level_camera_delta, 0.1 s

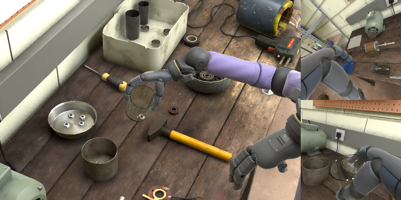R 1 968 1071, -38 80 -46, -92 -30 23, 68, tips 17 -1 106, 26 83 107, 7 83 107. L 230 736 612, 0 100 0, 94 0 33, 83, tips 17 11 104, 26 -92 107, 7 -92 107. Camera 1110, 2 67 74, 100 -3 0

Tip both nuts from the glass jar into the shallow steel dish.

R449501509514500504485t501528498i500479499m500488500 L500500500500500500500
